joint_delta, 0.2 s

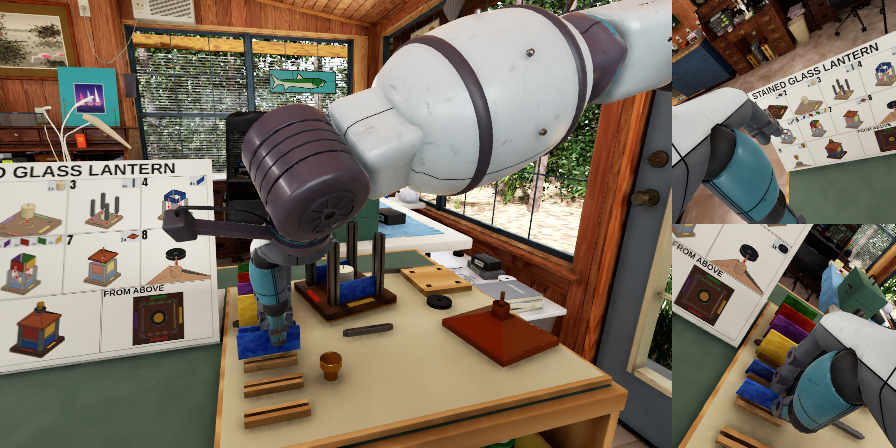R joints -21 137 59 127 63 -79 108, 694 -148 66, 7 -3 -100, 93 -36 7, 0, tips 22 49 153, 34 66 155, 9 68 154. L joints 142 45 -68 104 78 -100 55, 740 171 347, 0 0 -100, -100 0 0, 119, tips 22 14 152, 30 -130 154, 6 -130 154. Torso joints 285. Base. Camera 319 20 311, 79 -55 -26, -57 -82 0

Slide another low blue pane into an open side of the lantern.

R514468511499505541409500t502516494i498491496m499493496 L500499500500500500500500 B500500500
